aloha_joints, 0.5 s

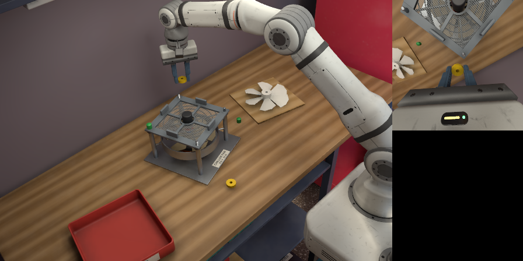R joints -11 43 59 0 78 -139, 718 134 191, 0 1 -100, 49 87 1, 28. Torso joints 481. Camera -188 773 941, 60 -44 -66, -66 -75 -9
[-0.197, 0.756, 1.031, 0.008, 1.355, -2.433, 0.26, 0.481]

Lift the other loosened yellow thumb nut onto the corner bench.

[-0.099, 0.820, 1.000, 0.004, 1.321, -1.494, 0.17, 0.481]
